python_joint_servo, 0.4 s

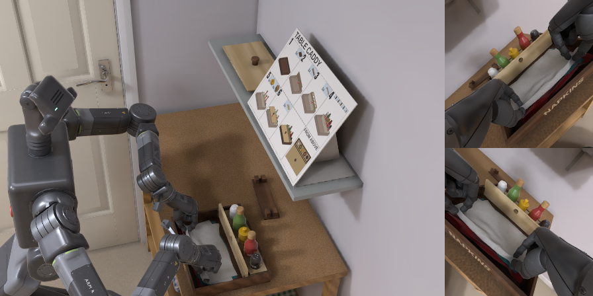R joints 40 66 -47 126 48 -64 44, 428 -239 45, -2 9 -100, 98 22 0, 0, tips 15 33 124, 17 48 124, 6 44 66, -10 42 58, -22 41 52. L joints 77 16 -91 113 -144 84 -91, 413 -61 43, -3 -8 -100, -98 20 1, 0, tips 16 -41 122, 16 -59 124, 7 -44 65, -10 -42 58, -22 -41 52. Torso joints 255. Base. Camera 142 -1325 1468, 22 73 -64, 96 -28 2
right.servo_j([0.696, 1.147, -0.813, 2.199, 0.844, -1.109, 0.772])
right.gripper.move(0.000)
right.move_thumb(0.015, 0.033, 0.124)
right.move_index(0.017, 0.048, 0.124)
right.move_middle(0.006, 0.044, 0.066)
right.move_ring(-0.010, 0.042, 0.058)
right.move_little(-0.022, 0.041, 0.052)
left.servo_j([1.348, 0.279, -1.594, 1.977, -2.506, 1.473, -1.589])
left.gripper.move(0.000)
left.move_thumb(0.016, -0.041, 0.122)
left.move_index(0.016, -0.059, 0.124)
left.move_middle(0.007, -0.044, 0.065)
left.move_ring(-0.010, -0.042, 0.058)
left.move_little(-0.022, -0.041, 0.052)
torso.move(0.255)
base.move(0.000, 0.000, 0.000)

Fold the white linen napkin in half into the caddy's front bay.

right.gripper.move(0.008)
right.move_thumb(0.015, 0.031, 0.125)
right.move_index(0.015, 0.063, 0.126)
right.move_middle(0.006, 0.044, 0.074)
right.move_ring(-0.010, 0.041, 0.065)
right.move_little(-0.021, 0.040, 0.058)
left.gripper.move(0.008)
left.move_thumb(0.015, -0.031, 0.124)
left.move_index(0.015, -0.063, 0.125)
left.move_middle(0.006, -0.044, 0.072)
left.move_ring(-0.010, -0.041, 0.064)
left.move_little(-0.021, -0.039, 0.059)
